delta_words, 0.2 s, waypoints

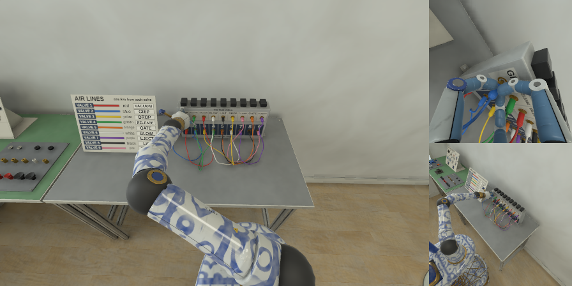R -156 581 702, 1 50 87, 87 -43 24, 6, tips 0 -14 133, 3 2 125, -13 7 133. Base. Head 0 48. Camera 1594, 0 74 67, 100 0 0

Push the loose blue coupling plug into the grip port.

R right 1 near 3 tipaway 2 open 14t500496499i513508508m498503499 B500500500
